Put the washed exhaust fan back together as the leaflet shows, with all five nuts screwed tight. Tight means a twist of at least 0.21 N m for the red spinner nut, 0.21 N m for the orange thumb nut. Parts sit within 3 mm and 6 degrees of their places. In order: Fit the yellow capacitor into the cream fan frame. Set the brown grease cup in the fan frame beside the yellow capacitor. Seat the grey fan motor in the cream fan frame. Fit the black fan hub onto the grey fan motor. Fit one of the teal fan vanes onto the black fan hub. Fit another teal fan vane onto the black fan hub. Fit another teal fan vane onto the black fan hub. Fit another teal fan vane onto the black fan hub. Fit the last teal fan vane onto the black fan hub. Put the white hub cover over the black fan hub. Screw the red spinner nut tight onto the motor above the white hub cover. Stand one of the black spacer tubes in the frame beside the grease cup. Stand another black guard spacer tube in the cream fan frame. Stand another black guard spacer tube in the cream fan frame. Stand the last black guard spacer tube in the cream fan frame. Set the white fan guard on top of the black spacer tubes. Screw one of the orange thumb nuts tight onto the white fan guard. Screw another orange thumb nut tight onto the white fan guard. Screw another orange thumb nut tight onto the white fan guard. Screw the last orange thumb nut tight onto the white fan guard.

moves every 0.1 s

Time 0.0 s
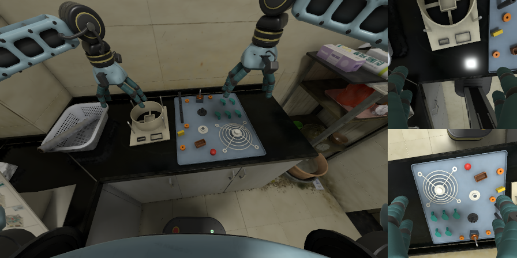C552 R541563340500600500400500500112t519434631i519566631m481566631r481434631e594520286 L438576342500600500600500500112t519566631i519434631m481434631r481566631e392532281 E500552

R500500499t500501500i500499500m500499500r500501500 L500499499
R500499502500505500500t500512500i500488500m500488500r500512500 L499494497
R500499508500512500500 L498487494
R499499517500523500500t500511499i500489499m500489499r500511499 L493484484
R498500525500533500500t500511499i500490499m500490499r500510499 L486486472
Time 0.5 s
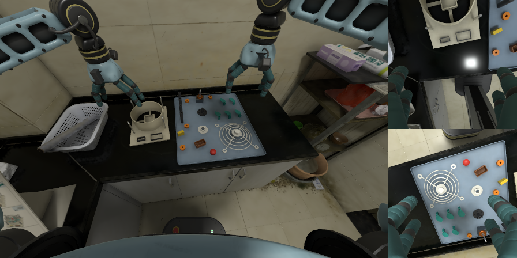C552 R541563344500600499402500518089t519448631i519553631m481553631r481447631e592520287 L436572339500600500600500500112t519566631i519434631m481434631r481566631e391531280 E500552

R497500529501540500500t500512500i500489500m500489500r500511500e475498513 L477492458
R496500530501542500500t500513500i500488500m500488500r500512500e473498513 L470498447
R497499526501537500500t500513500i500488500m500488500r500512500 L465501438
R498499520501528500500t500512500i500488500m500488500r500512500 L464500434
R500500513501518500500t500505500i500488500m500488500r500512500 L464498433
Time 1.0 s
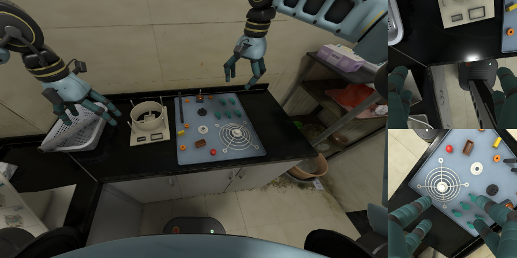C552 R540563356500600499425501566053t519467631i519536631m481536631r481464631e582520292 L423571315501600502600499500112t519566631i519434631m481434631r481566631e378538260 E500552

R500500506t500505500i500495500m500495500r500505500 L465496433
Ri500495500m500495500r500505500 L471496444
R501499499501501500500t500504499i500495499m500495499r500505499 L480497460
Rt500511498i500482496m500482496r500518496 L487498474
Rt500504500i500494499m500494499r500506499e499500500 L490498480e499504482
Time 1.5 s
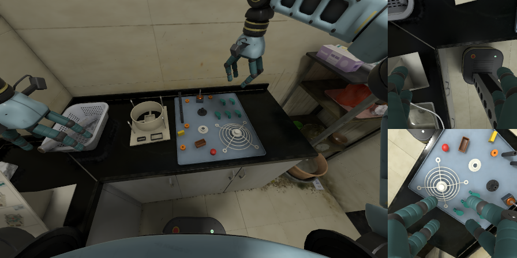C552 R540563357500600500429500570030t519476630i519523630m481523630r481477630e580520293 L412570296501600501600499500112t519566631i519434631m481434631r481566631e373549241 E500552

Rt500498501i500502501m500502501r500498501 L491497482e500500481
Ri500507502m500507502 L491497481e500497479
Re499498501 L491497481e501497479
L490497479e502498475
L486496471e505498464
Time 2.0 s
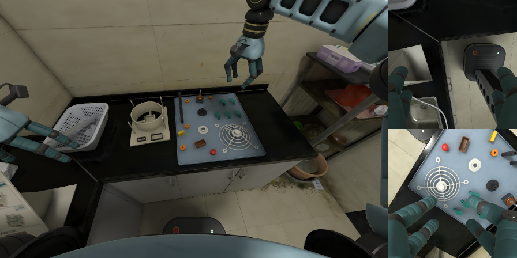C552 R540564357500600500428500570039t519472631i519528631m481528631r481473631e581520293 L408570289501600500600499500112t519566631i519434631m481434631r481566631e373549231 E500552

R501500499i500501500m500501500r500499500 L482495466e508496455
L484495467e509497459
L488495475e508497471
L494497486e505497485
hold
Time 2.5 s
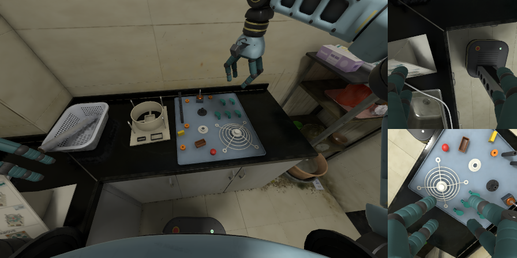C551 R540563357500600500428500570040t519472631i519528631m481528631r481472631e580520293 L402568277500600500600500500112t519566631i519434631m481434631r481566631e376548215 E500552

hold
hold
hold
hold
hold
R502499498 L501499498
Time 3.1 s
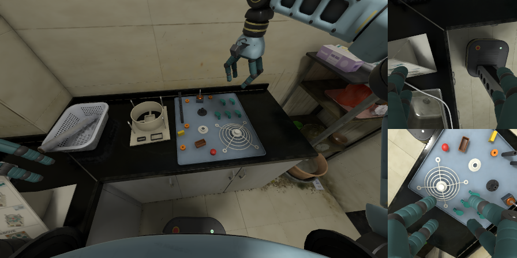C552 R540563357500600500428500570040t519472631i519528631m481528631r481472631e580520293 L402568277500600500600500500112t519566631i519434631m481434631r481566631e376548215 E500552

L502499498
R502499498
hold
hold
hold
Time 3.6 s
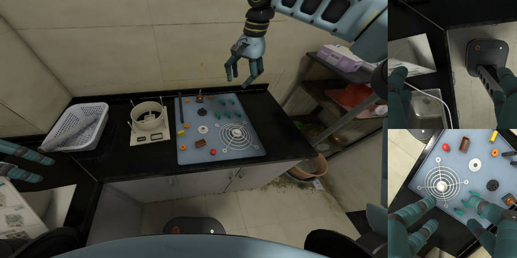C552 R540563357500600500428500570040t519472631i519528631m481528631r481472631e581520293 L402567277500600500600500500112t519566631i519434631m481434631r481566631e376548214 E500552

B502501506
B506505519
B511509535
B515513549
B519516560
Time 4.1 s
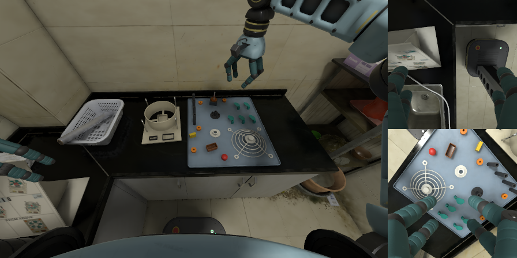C551 R540563357500600500428500570040t519472631i519528631m481528631r481472631e583520290 L402567277500600500600500500112t519566631i519434631m481434631r481566631e376548217 E500552

L498500499 B521518566
B521519568
B520518565
B518516558
B514512546
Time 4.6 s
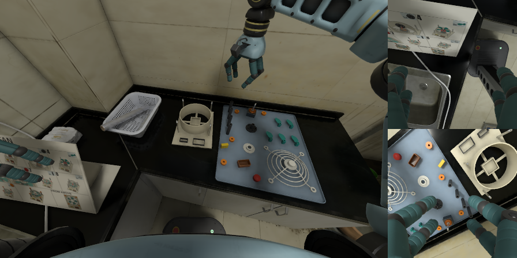C552 R540563357500600500428500570040t519472631i519528631m481528631r481472631e583520290 L402568277500600500600500500112t519566631i519434631m481434631r481566631e377548215 E500552

B510508531
B505504515
hold
hold
hold
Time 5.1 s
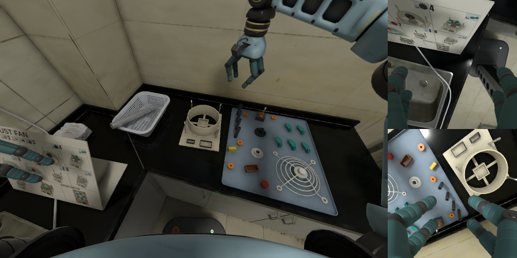C551 R540563357500600500428500570040t519472631i519528631m481528631r481472631e581520293 L402567277500600500600500500112t519566631i519434631m481434631r481566631e376548215 E500552

hold
hold
hold
hold
hold
